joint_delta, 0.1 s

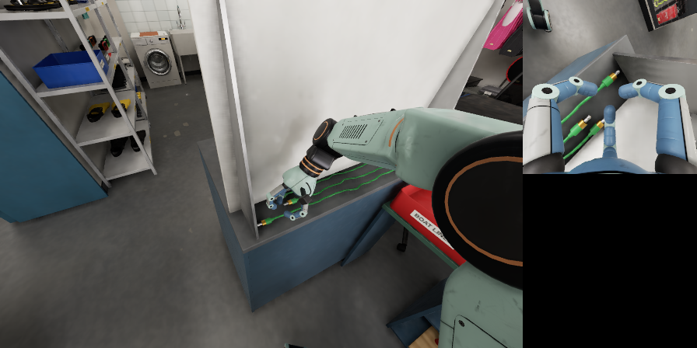R joints -16 19 92 29 71 -61, 403 247 76, -30 44 -85, 47 84 27, 34, tips 0 -26 133, 21 12 132, -21 12 132. Torso joints 149. Base. Head 12 44. Camera 63 227 543, 71 15 -69, 21 -98 0

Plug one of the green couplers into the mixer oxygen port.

R500501502501497498501t500501500i501500500m499500501
